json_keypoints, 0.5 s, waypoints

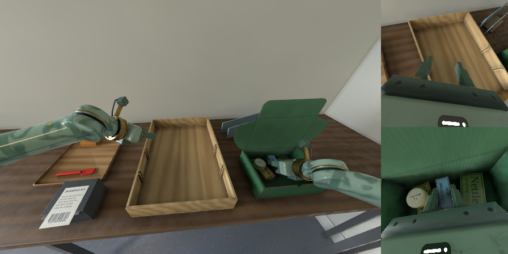R 615 -302 46, 71 18 -68, 25 -97 0, 29. L 563 238 187, 69 -25 -68, -33 -94 0, 56. Base. Head 8 37. Camera 207 13 505, 79 12 -60, 15 -99 0
{"right": {"points": [530.0, -323.9, 127.6, 609.4, -278.3, 46.2, 621.5, -326.1, 46.2]}, "left": {"points": [479.5, 267.7, 268.5, 550.1, 202.2, 187.4, 575.5, 273.9, 187.3]}, "base": [0.0, 0.0, 0.000], "head": [0.148, 0.639]}

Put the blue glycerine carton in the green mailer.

{"right": {"points": [529.5, -324.7, 128.2, 607.0, -271.1, 47.1, 622.8, -333.5, 46.6]}, "left": {"points": [478.5, 278.8, 286.3, 559.2, 218.3, 205.1, 572.6, 314.5, 204.9]}, "base": [-0.1, -0.1, 0.000]}
